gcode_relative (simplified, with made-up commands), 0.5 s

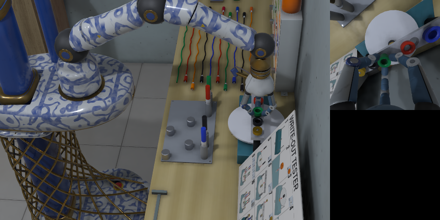R 652 -98 142, 0 0 -100, 90 44 0, 25, tips 0 -22 146, 17 9 146, -19 11 146. Base. Camera 544 -1331 1302, -11 72 -68, 99 8 -7

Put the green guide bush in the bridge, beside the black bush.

G91 G1 X0.0 Y0.1 Z-4.3 A0.0 B0.0 C0.0 S29.2
M100 (thumb) 0.0 -14.3 5.6
M100 (index) 16.0 10.2 8.5
M100 (middle) -16.5 10.1 8.4
